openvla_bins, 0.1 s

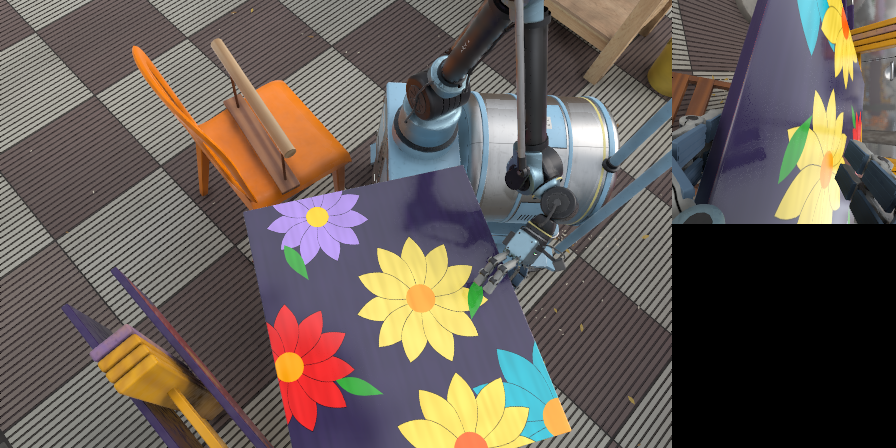R 376 158 1228, -54 80 25, -60 -16 -78, 120. Camera 1950, 5 -40 -91

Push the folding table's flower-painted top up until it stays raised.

127 124 118 128 128 128 255
